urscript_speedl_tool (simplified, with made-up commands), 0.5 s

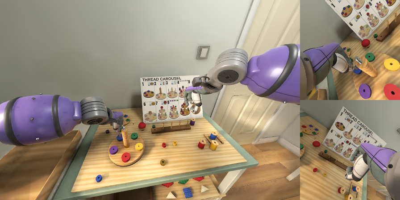R 173 244 367, 0 100 0, -15 0 99, 13, tips 17 27 107, 17 66 108, 7 43 74, -10 40 66. L -155 369 364, -4 100 4, -12 3 -99, 0, tips 15 -37 125, 16 -55 126, 6 -44 70, -10 -40 62. Base. Head -8 29. Camera 460, 0 48 88, 100 0 0

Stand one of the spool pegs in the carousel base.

right: speedl(in_tool([0.000, 0.000, 0.000, 0.00, 0.00, 0.00]), a=5)
right: rq_move(201)
right: set_thumb([0.003, -0.010, 0.015])
right: set_index([-0.003, 0.019, 0.020])
right: set_middle([0.000, 0.000, 0.000])
right: set_ring([0.000, 0.000, 0.000])
left: speedl(in_tool([0.000, 0.000, 0.007, 0.00, 0.00, 0.00]), a=5)
left: rq_move(255)
left: set_thumb([0.000, 0.000, 0.000])
left: set_index([0.000, 0.000, 0.000])
left: set_middle([0.000, 0.000, 0.000])
left: set_ring([0.000, 0.000, 0.000])
set_base([0.000, 0.000, 0.000])
set_head([0.00, 0.00])
